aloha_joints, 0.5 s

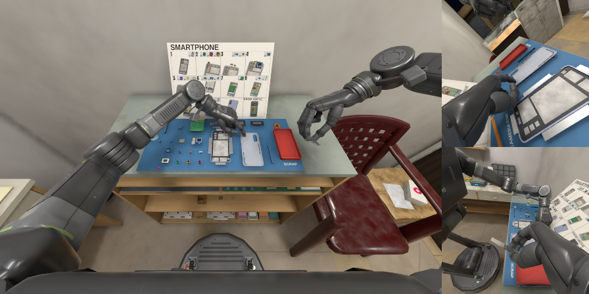R joints -48 122 40 93 161 -75 -55, 377 -256 167, -48 20 -85, 29 96 6, 3, tips 14 38 124, 23 55 125, 6 55 125, -10 43 56, -22 41 51. L joints 67 13 -60 63 95 -71 -58, 530 -37 15, -1 -16 -99, 9 98 -16, 0, tips 32 -78 94, 29 -110 121, 5 -40 64, -10 -37 59, -22 -37 55. Torso joints 292. Base. Head 0 50. Camera 89 -2 495, 61 0 -79, 0 -100 0
[1.167, 0.233, -1.051, 1.108, 1.661, -1.238, -1.007, 0.00, 0.032, -0.078, 0.094, 0.029, -0.110, 0.121, 0.005, -0.040, 0.064, -0.010, -0.037, 0.059, -0.022, -0.037, 0.055, -0.845, 2.130, 0.690, 1.617, 2.818, -1.302, -0.963, 0.03, 0.014, 0.038, 0.124, 0.023, 0.055, 0.125, 0.006, 0.055, 0.125, -0.010, 0.043, 0.056, -0.022, 0.041, 0.051, 0.292, 0.000, 0.000, 0.000, -0.002, 0.874]

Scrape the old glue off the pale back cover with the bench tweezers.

[1.169, 0.232, -1.060, 1.107, 1.649, -1.241, -1.003, 0.00, 0.033, -0.078, 0.094, 0.028, -0.103, 0.124, 0.005, -0.040, 0.064, -0.010, -0.038, 0.059, -0.022, -0.037, 0.055, -0.589, 1.955, 0.460, 1.631, 2.785, -1.326, -0.860, 0.00, 0.016, 0.053, 0.119, 0.022, 0.047, 0.122, 0.006, 0.048, 0.122, -0.011, 0.043, 0.056, -0.021, 0.041, 0.051, 0.291, 0.000, 0.000, 0.000, -0.004, 0.872]
